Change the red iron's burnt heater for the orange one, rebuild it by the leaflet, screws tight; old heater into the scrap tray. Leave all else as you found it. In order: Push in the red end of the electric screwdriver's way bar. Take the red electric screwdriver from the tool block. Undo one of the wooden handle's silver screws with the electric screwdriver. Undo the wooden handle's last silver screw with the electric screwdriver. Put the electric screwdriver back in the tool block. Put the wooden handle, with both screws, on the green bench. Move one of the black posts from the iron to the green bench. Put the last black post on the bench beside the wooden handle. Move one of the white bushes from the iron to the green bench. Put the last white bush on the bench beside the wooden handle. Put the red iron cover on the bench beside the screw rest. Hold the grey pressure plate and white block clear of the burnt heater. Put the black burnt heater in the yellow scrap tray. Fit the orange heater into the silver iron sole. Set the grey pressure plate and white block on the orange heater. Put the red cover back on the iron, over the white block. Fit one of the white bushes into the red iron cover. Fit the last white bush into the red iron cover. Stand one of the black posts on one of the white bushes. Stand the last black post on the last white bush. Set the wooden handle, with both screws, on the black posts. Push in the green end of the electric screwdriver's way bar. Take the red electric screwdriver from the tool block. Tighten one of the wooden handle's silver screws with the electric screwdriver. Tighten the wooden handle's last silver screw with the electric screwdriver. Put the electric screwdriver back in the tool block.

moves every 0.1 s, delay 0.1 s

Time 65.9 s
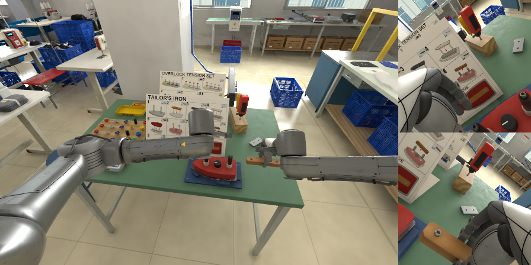C540 R572649369500600500514500599022t515529634i525568636m506568635r489546560e632567288 L510632378500600500486500401033t515474634i525425636m507425635r489457571e421593328 E508540

R507516497t500526491
R503507499t500526491
R501502499t500526491
Rt500526491
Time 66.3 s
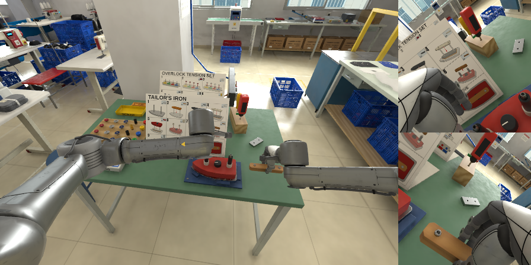C540 R575655369500600500514500599022t515529634i525568636m506568635r489546560e632570287 L510632378500600500486500401033t515474634i525425636m507425635r489457571e421593328 E508540

Rt500526491
Rt500526491
Rt500526491
R498498499t500526491 L498499499
R497498499t500526491 L497499499
Rt500526491
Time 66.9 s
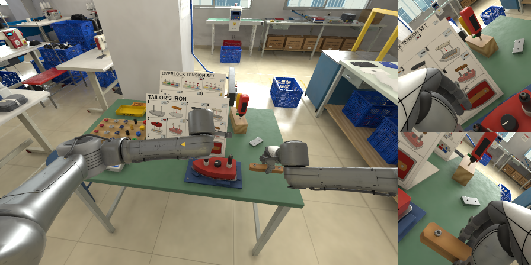C540 R575655368500600500514500599022t515529634i525568636m506568635r489546560e632570287 L510632378500600500486500401033t515474634i525425636m507425635r489457571e420593328 E508540

Rt499526491
Rt499526491
Rt499526491
R499503500t499526491 L499503499
R500512500t499526491 L499513499
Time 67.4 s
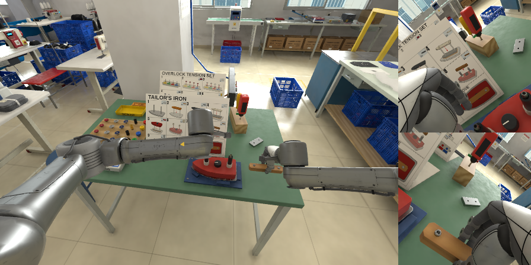C540 R575655369500600500514500599022t515529634i525568636m506568635r489546560e632570287 L510632378500600500486500401033t515474634i525425636m507425635r489457571e420593328 E508540

R501521500501500500500t499526491 L498522499
R501527501t499526491 L499526499
R500527500501501501500t499526491 L499525499t501497500i500503500m500502500
R499520499t499526491 L499519499t501494500i500506500m500504500
